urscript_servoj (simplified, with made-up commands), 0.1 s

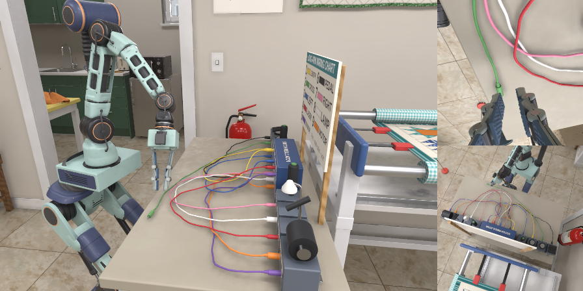R joints -65 10 -66 133 -31 37 96, 400 -115 87, 16 -46 -87, 95 32 1, 22. Torso joints 233. Base. Camera 918 -838 548, -37 86 -35, 92 39 0
servoj([-1.1333, 0.1723, -1.1570, 2.3167, -0.5485, 0.6497, 1.6697])
rq_move(214)
set_torso([0.233])
set_base([0.000, 0.000, 0.0000])

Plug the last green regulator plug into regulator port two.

servoj([-1.0377, 0.2271, -1.1737, 2.3269, -0.5121, 0.5892, 1.6329])
set_base([0.000, 0.000, -0.0005])
